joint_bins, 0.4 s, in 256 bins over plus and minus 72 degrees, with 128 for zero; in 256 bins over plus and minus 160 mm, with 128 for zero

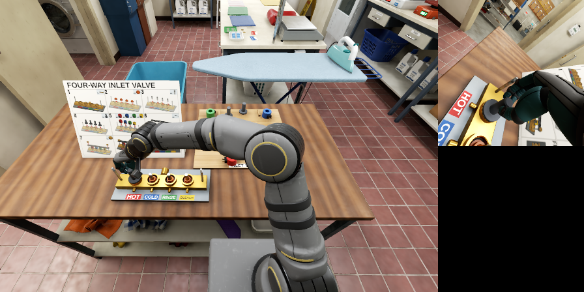R joints -13 36 51 91 -22 28 -12, 356 456 958, 2 6 -100, 24 97 6, 13, tips 13 27 104, 20 53 105, 6 53 105. Torso joints 512. Base. Camera 17 160 1481, 65 0 -76, 1 -100 0

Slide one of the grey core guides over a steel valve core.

129 127 129 127 129 130 127 69 128 122 128 128 134 128 128 134 128 128 128 128 128
